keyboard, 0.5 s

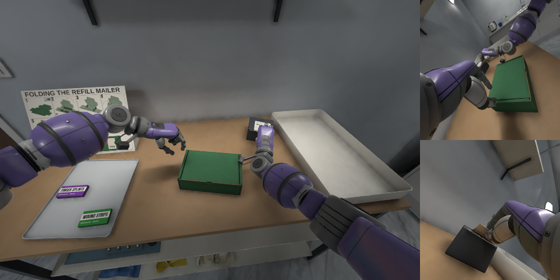R 237 482 591, 25 49 84, 12 -87 47, 0, tips 16 43 123, 21 53 125, 4 53 125, -12 51 121. L -120 432 425, 25 96 9, -91 26 -32, 14, tips 15 -26 124, 15 -66 125, 6 -43 74, -10 -40 66. Base. Head 0 42. Camera 578, 0 67 74, 100 0 0

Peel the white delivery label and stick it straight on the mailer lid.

R> a14 r66 s36
